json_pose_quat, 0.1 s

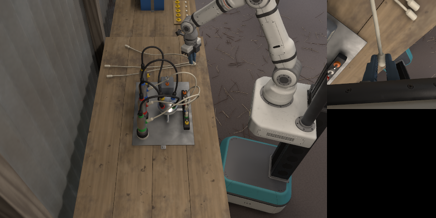R 520 -92 979, -15 1 -99, -43 -90 5, 14. Base. Camera 332 1122 2057, 18 -61 -77, -96 -28 0
{"arm": {"position": [0.520, -0.092, 0.979], "rotation": [0.011, 0.973, -0.220, -0.073], "gripper": 0.014}, "base": [0.000, 0.000, 0.000]}

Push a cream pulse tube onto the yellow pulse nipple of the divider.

{"arm": {"position": [0.486, -0.048, 0.984], "rotation": [0.030, 0.958, -0.281, -0.036], "gripper": 0.000}}
